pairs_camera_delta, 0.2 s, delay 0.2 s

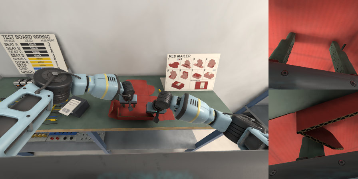R 111 164 643, -18 54 82, -98 -14 -12, 0. L -38 119 693, 0 58 82, -100 -1 1, 65. Base. Head -1 45. Camera 589, 0 -71 -70

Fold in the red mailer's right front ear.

R: position x=-26 y=+19 z=-7 rotation rx=-3.7 ry=+4.8 rz=-5.7 | L: position x=-1 y=+16 z=+13 rotation rx=-0.5 ry=+0.7 rz=+0.0 grip=-5 | base forward=+0 left=+0 turn_left=+0.0 | head pan=-0.1 tilt=+0.0
